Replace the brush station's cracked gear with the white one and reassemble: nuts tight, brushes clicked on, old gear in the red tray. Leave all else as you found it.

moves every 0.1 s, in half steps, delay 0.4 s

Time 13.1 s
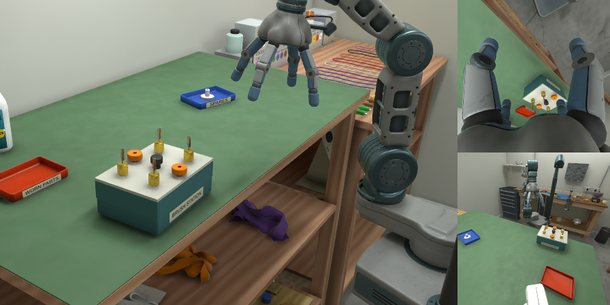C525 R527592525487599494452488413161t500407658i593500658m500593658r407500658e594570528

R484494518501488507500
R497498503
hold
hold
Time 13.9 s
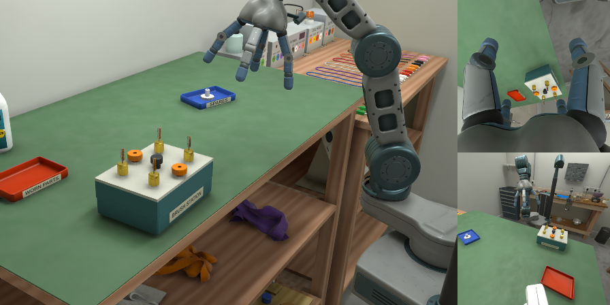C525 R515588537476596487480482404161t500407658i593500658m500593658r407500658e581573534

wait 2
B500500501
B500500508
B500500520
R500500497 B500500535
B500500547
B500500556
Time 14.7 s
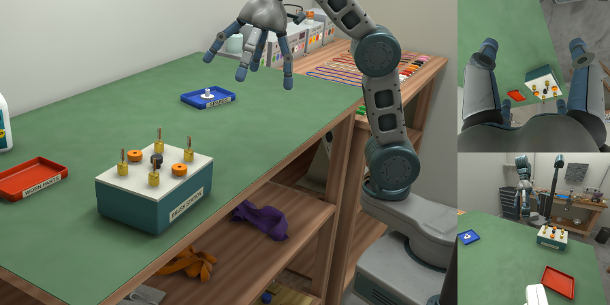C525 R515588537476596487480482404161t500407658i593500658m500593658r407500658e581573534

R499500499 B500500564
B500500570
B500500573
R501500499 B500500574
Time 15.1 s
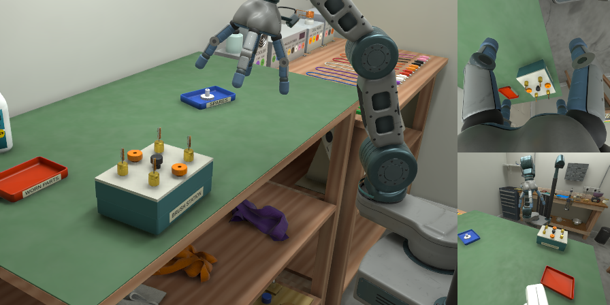C525 R511588525478596485489482402161t500407658i593500658m500593658r407500658e577573528

B500500573
B500500569
B500500562
B500500554
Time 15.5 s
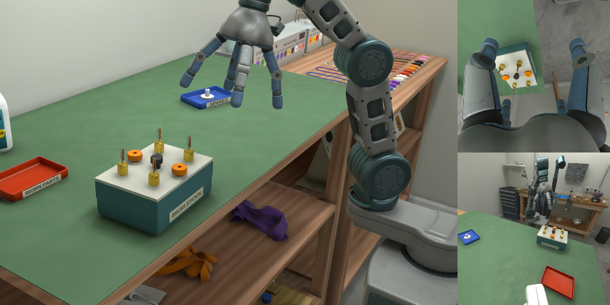C525 R506588498482596481509482402161t500407658i593500658m500593658r407500658e570573515

R500498503 B500500544
B500500531
R500500503 B500500518
B502500506
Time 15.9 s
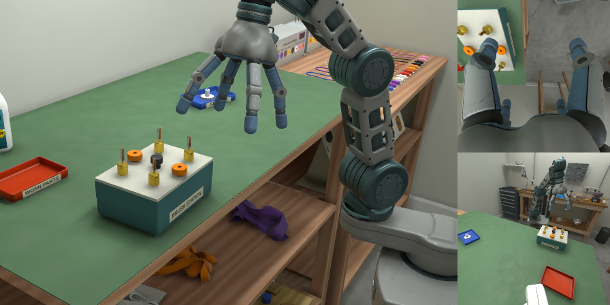C525 R507588470486596477530482406161t500407658i593500658m500593658r407500658e567573500

R499500504 B511500500
B526500499
B541500499
B550500500
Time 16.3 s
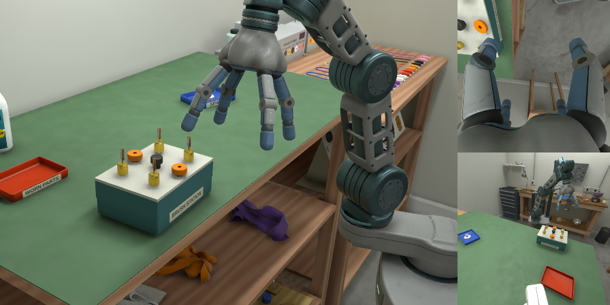C525 R510588456488596476539482410161t500407658i593500658m500593658r407500658e566573493

B553500500
B549500500
B540500500
B527500500
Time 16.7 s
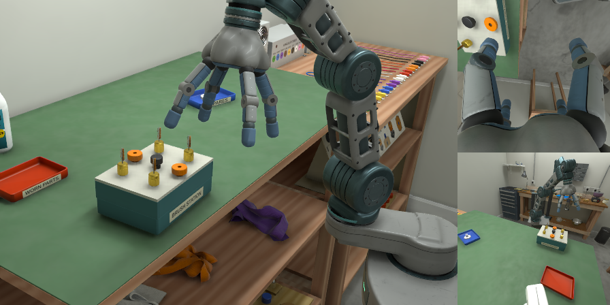C525 R499588459488596476540482410161t500407658i593500658m500593658r407500658e556573496

B512500501
hold
hold
hold
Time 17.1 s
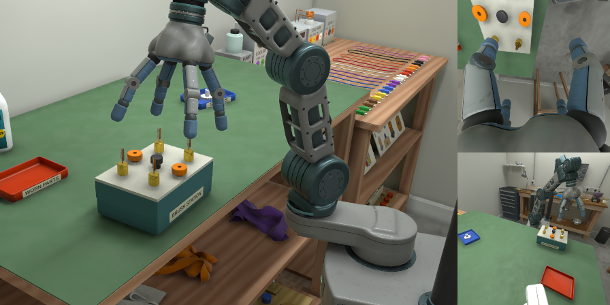C525 R478588465489596476539482410161t500407658i593500658m500593658r407500658e535573501

hold
hold
hold
R496514507499536493500t500512500i488500500m500488500r512500500
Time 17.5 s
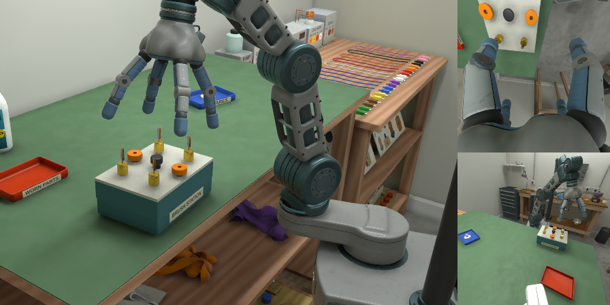C525 R476588465488596476540482410161t500407658i593500658m500593658r407500658e532573502

R493526513500572486500
R494530517501586482500t500511499i489500499m500489499r511500499
R493530516504588479500t500510499i490500499m500490499r510500499
R490532516506590477500t500512500i489500500m500489500r511500500
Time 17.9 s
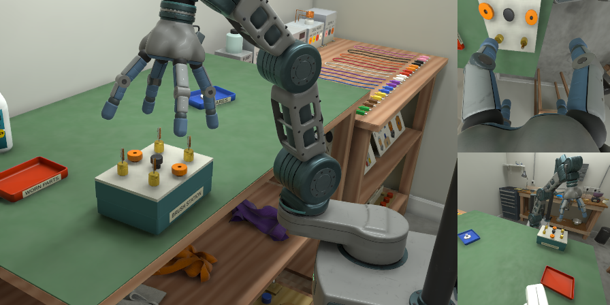C525 R476588465488596476540482410161t500407658i593500658m500593658r407500658e532573502

R490532516506590477500t500512500i488500500m500488500r512500500
R491532517507590482500t500513500i488500500m500488500r512500500
R491530517509590486500t500512500i488500500m500488500r512500500
R491530514510590487500t500512500i488500500m500488500r512500500
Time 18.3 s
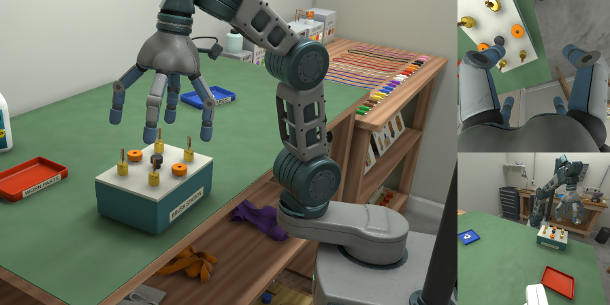C525 R474594469489598484481482404138t500422657i579500657m500579657r421500657e535572502

R491528514511584489500t500512500i488500500m500488500r512500500
R494518511507552493500t500512500i488500500m500488500r512500500
R499506504t500512500i488500500m500488500r512500500
R501500501500502500500t500512500i488500500m500488500r512500500
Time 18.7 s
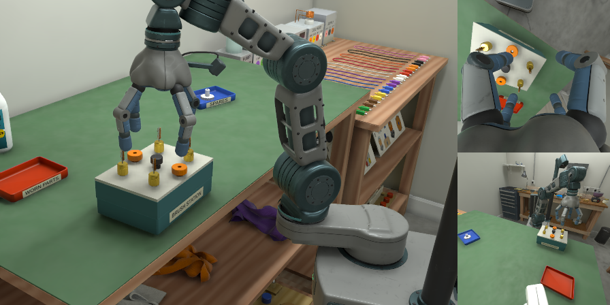C525 R472601472496600494423493437107t500439657i565500658m500565658r435500658e534572498

Rt500512500i488500500m500488500r512500500
R499500499500500500500t500512500i487500500m500488500r512500500
R500500500t500505500i487500500m500487500r513500500
Rt500505500i494500500m500494500r506500500
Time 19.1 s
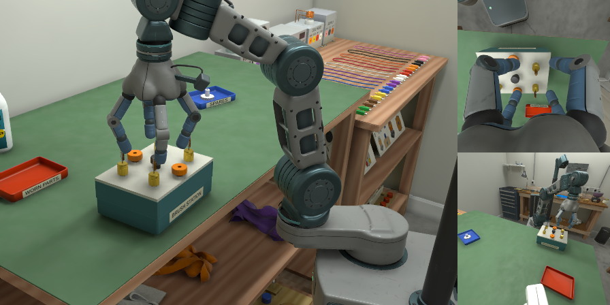C525 R471605475500600500404500471078t500454657i550500658m500550658r450500658e533572495

Ri494500500m500494500r506500500
Rt500506498i492500497m500493497r507500497
Rt500501500i497500500m500497500r503500500
hold
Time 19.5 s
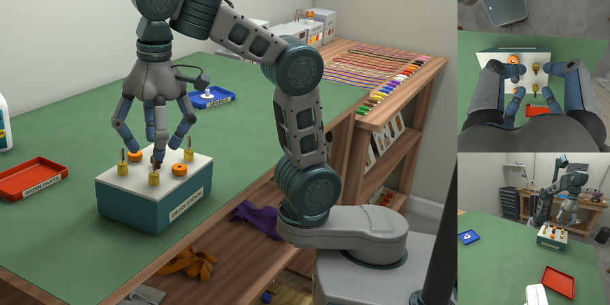C525 R471605475500600500404500472049t500468658i535500658m500536658r464500658e533572495

Rt500502501i498500501m500498501r502500501
R499506496t500501499i498500499m500498499r502500499
R496516493t500506498i491500497m500492497r508500497
R496544493t500502499i498500499m500498499r502500499
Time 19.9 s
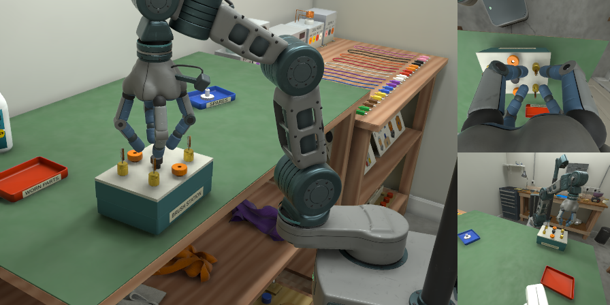C525 R471605475500600500404500472039t500471657i529500657m500529657r471500657e533572495

R497568497t500505499i493500498m500492498r507500498
R501566501t500508497i488500495m500488495r512500495
R501546501t500509497i486500494m500486494r514500494
R500524500t500495502i507500503m500506503r494500503
Rt500492504i512500506m500512506r489500506
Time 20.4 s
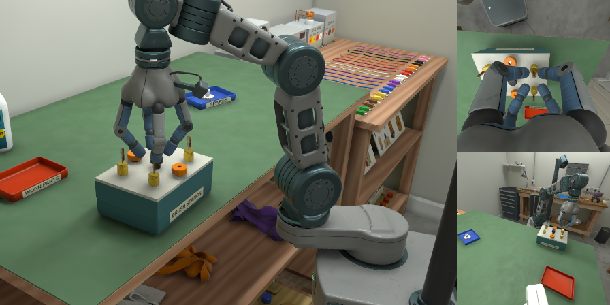C525 R471610473500600500404500471030t500475656i523500656m500524656r476500656e534572496

Rt500491504i513500506m500513506r488500506
Rt500497501i505500502m500505502r495500502
Ri501500500r499500500
Rt500501499i499500499m500499499r501500499
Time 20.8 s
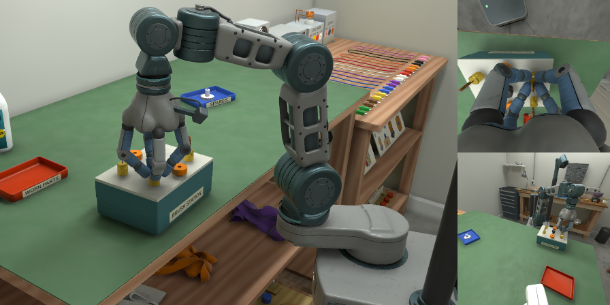C525 R471619473500600500404500471016t500481654i516500653m500516653r483500653e537571498

R500500500t500505500i494500500m500494500r506500500
hold
Rt500505500i495500500m500495500r505500500
Rt500505500i494500500m500494500r506500500
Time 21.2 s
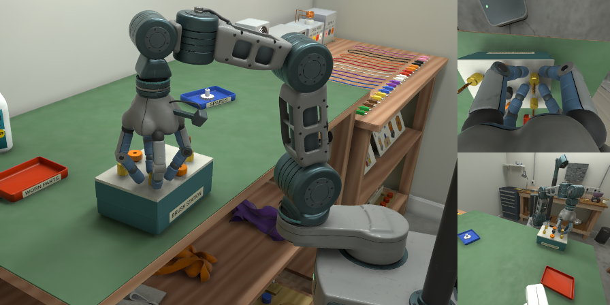C525 R471621473500600500404500472035t500473658i527500658m500527658r473500658e537571498

Rt500505500i494500500m500494500r506500500
Rt500505500i494500500m500494500r506500500
Rt500502499i496500498m500496498r503500498
Rt500507496i487500493m500487493r512500493
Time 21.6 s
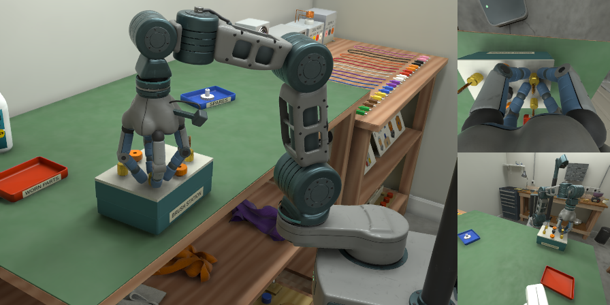C525 R471621473500600500404500472024t500478658i522500658m500522658r479500658e537571498

Rt500513492i479500487m500479487r521500487
Rt500515491i475500485m500476485r525500485
Ri476500486r524500486
Rt500514493m500477486
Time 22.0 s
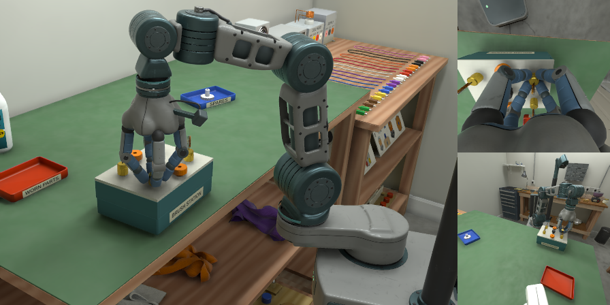C525 R471620473500600500404500471017t500482658i518500659m500518659r482500659e537571498

hold
hold
R500488500
R500480500
R500480500
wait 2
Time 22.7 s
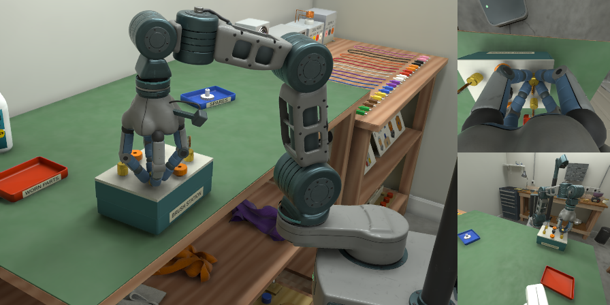C525 R471621473500600500404500472014t500483656i517500657m500517657r483500657e537571498

R503484500
R503484500
hold
hold
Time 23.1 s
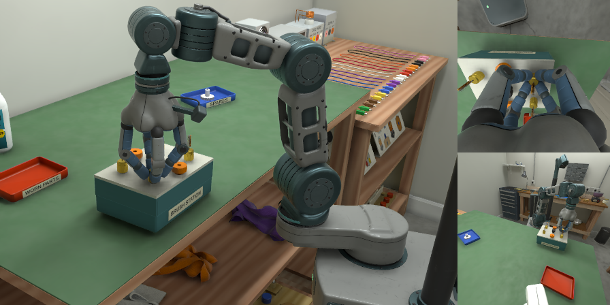C525 R471619474500600500404500472014t500483657i517500657m500517657r483500657e536571497

R501496499
R501504501
R501506501
R501504501
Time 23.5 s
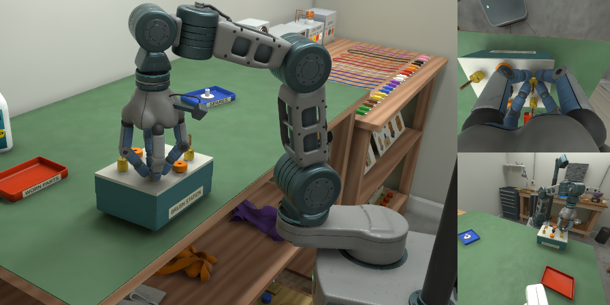C525 R471618474500600500404500472014t500483657i517500657m500517657r483500657e536571497

R501502501
R501500501
hold
hold
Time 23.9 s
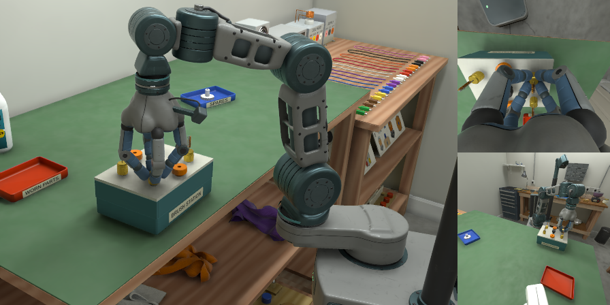C525 R471620473500600500404500471014t500484656i516500657m500516657r484500657e537571497

R501506501t500509496i484500492m500485492r515500492
R501504501t500502499i496500498m500496498r504500498
Rt500498500i502500500m500502500r498500500
Rt500496500i503500500m500503500r497500500
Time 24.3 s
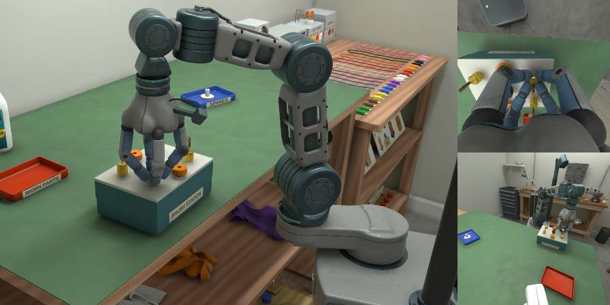C525 R471620473500600500404500471014t500484656i516500657m500516657r484500657e537571497

Rt500494500i506500500m500506500r494500500
R500500500t500494501i507500500m500506500r493500500
Rt500497501i505500500r496500500
R500494500t500495500i506500500m500506500r494500500
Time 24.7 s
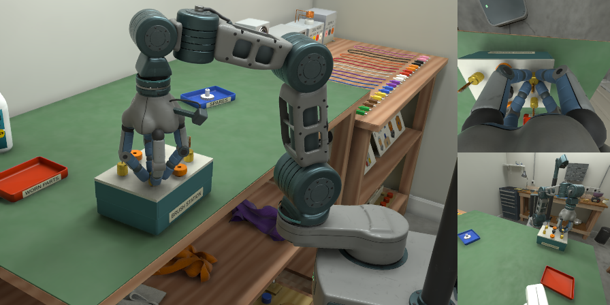C525 R471620473500600500404500472018t500482657i518500658m500518657r482500657e537571498

R500464500t500496500i504500500m500504500r496500500
R500436500500498500500
R500434500500486500500
R500448500500470500500
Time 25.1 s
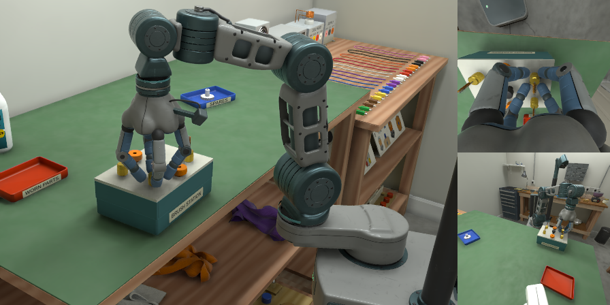C525 R471620473500600500404500472029t500476658i525500658m500524657r476500657e537571498

R501470501500448500500
R500490500500436500500
R500498500500456500500
R500500500500484500500
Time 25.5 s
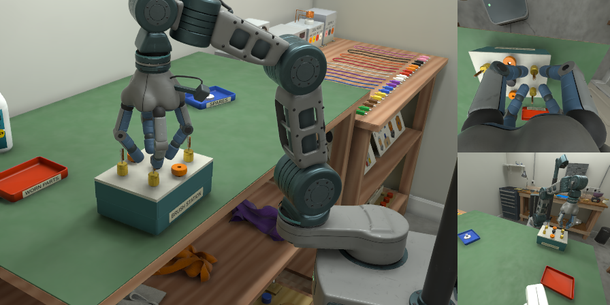C525 R471608473500600500406500465036t500472657i528500658m500528657r472500657e534572496

hold
hold
hold
hold
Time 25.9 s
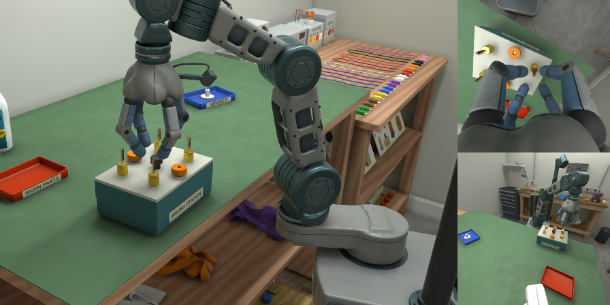C525 R471606473500600500424500435037t500472657i528500658m500528657r472500657e532572496

hold
R499546501t500505500i494500500m500495500r505500500
R497586500
R500578500t500505500i494500500m500495500r505500500
R500548500t500505500i494500500m500495500r505500500
R500522500t500505500i494500500m500495500r505500500
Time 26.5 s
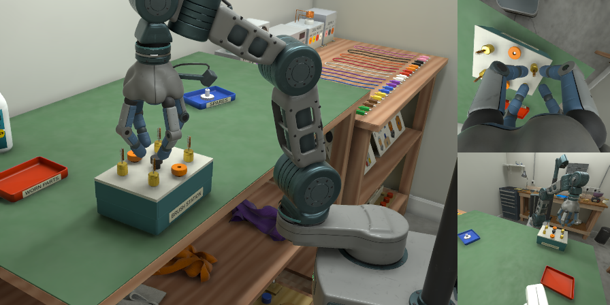C525 R471607473500600500424500435036t500472657i528500658m500528657r472500657e532572496

R501506501t500505500i494500500m500495500r505500500
Rt500505500i494500500m500495500r505500500
Rt500505500i499500500m500495500r505500500
Rt500505497i491500495m500492496r508500496
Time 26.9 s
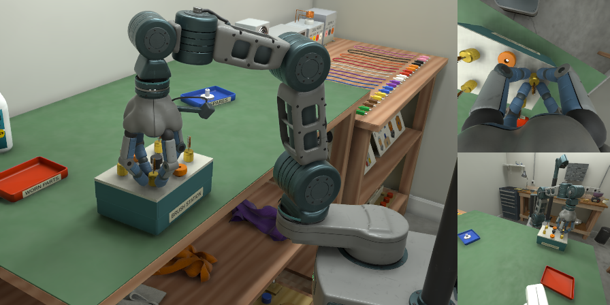C525 R471621473500600500424500435023t500479658i520500658m500521657r479500657e536571499

Rt500514491i476500485m500477486r522500486
Rt500519488i470500480m500471481r528500481
R500500500t500518489
Rt500517490i472500482m500473482
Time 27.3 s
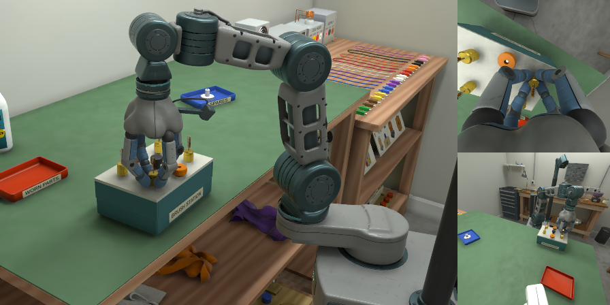C525 R471622473500600500424500435015t500484658i517500659m500518658r482500658e536571500

Rr526500483
Rt500516492i493500495r505500496
Ri507500500r493500500
hold
Ri507500499r493500499
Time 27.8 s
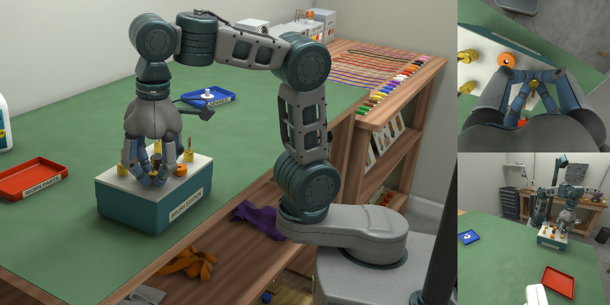C525 R471622473500600500424500435012t500485656i515500657m500516657r484500657e536571500

Rt500517491i508500500m500474483r492500500
Ri510500501r490500501
Ri512500502r488500502
Ri513500502r487500502
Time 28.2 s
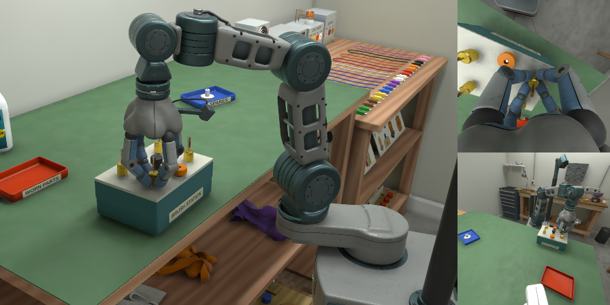C525 R471622473500600500424500435013t500484657i521500657m500516657r479500656e536571500

hold
hold
hold
hold
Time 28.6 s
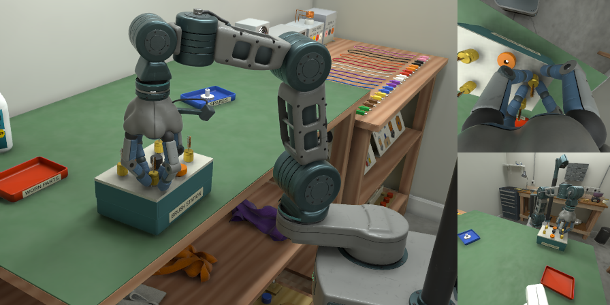C525 R471622473500600500424500435013t500484657i532500658m500516657r467500657e536571500

Ri513500501r486500501
hold
Ri513500500r487500500
Ri512500499r488500499
Ri511500499r488500499
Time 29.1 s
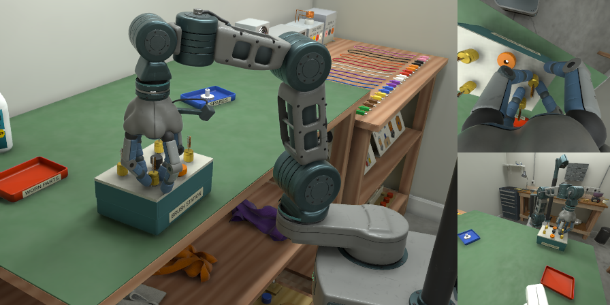C525 R471622473500600500424500435013t500484657i540500659m500516657r459500658e536571500

Ri511500498r490500498
Ri508500499
hold
hold
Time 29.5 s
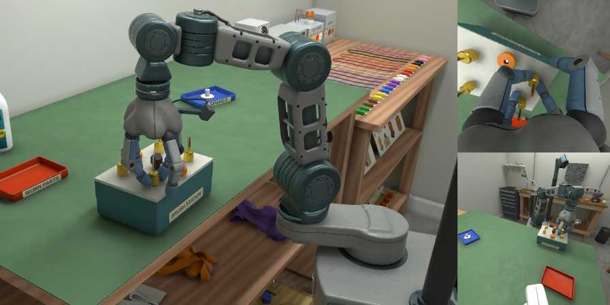C525 R471622473500600500424500435013t500484657i556500659m500516657r442500659e536571500

R499498501497500494500
R497498503493500487500
R499498501489500483500
R499498501487500482500
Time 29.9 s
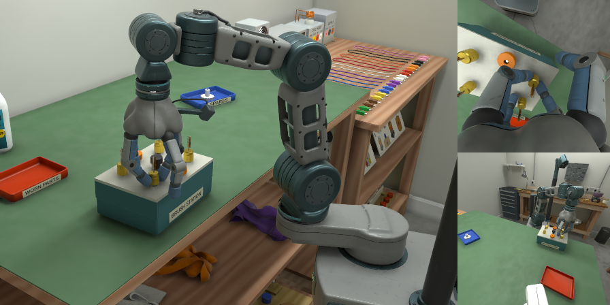C525 R471622473500600500424500435013t500484657i565500658m500516657r435500657e536571500

R499498501490500487500r500500501
hold
hold
R501502501496500493500
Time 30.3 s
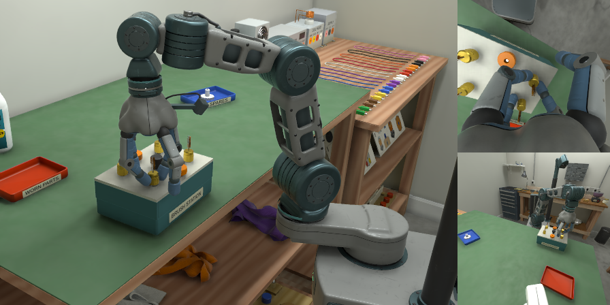C525 R470621473509599494424503435013t500484657i566500658m500516657r434500656e531573498

R500500503492500489500
R500498503490500484500
hold
R501502501493500490500
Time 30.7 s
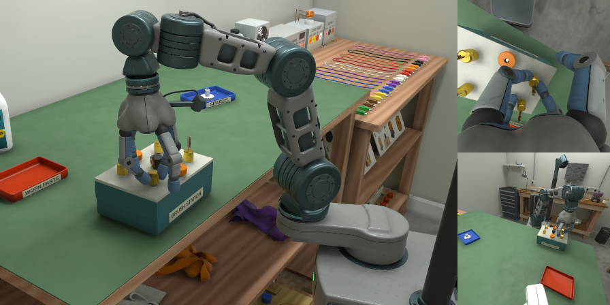C525 R470621473510599492424503435013t500484657i566500658m500516657r433500656e529573497

Rm500478486
R501506501
hold
R501506501497500494500m500477486
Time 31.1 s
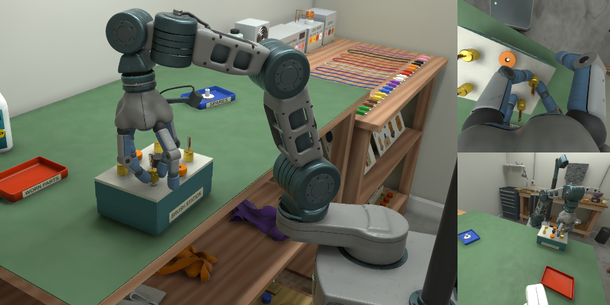C525 R470620473514598490424504435013t500484657i566500658m500516657r433500657e526574497

R503504500503500503500
R503498500510500510500
R503490500514500517500
R501482499514502520500
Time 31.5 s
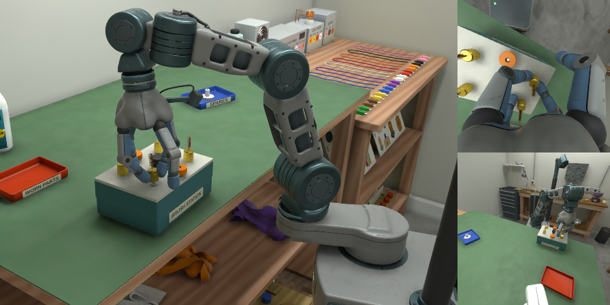C525 R470620474514598489424504435013t500485657i566500658m500516657r433500657e526574497

R501484499508502514500
R501492499503500506500
hold
hold
